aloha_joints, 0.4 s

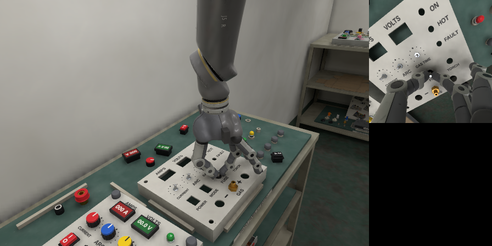R joints -51 54 -44 123 58 42 69, 469 75 80, -3 -4 -100, -56 -83 5, 3, tips 0 -14 176, 30 100 175, 0 12 178, -30 97 176. Torso joints 939. Base. Camera 179 510 501, 60 -65 -48, -75 -66 -5
[-0.898, 0.951, -0.773, 2.151, 1.006, 0.726, 1.211, 0.02, 0.000, -0.014, 0.176, 0.030, 0.100, 0.175, 0.000, 0.012, 0.178, -0.030, 0.097, 0.176, 0.939, 0.000, 0.000, 0.000]

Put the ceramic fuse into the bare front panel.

[-0.898, 0.950, -0.773, 2.151, 1.007, 0.726, 1.211, 0.09, 0.000, -0.020, 0.176, 0.030, 0.101, 0.174, 0.000, 0.017, 0.178, -0.030, 0.098, 0.176, 0.939, 0.000, 0.000, 0.000]
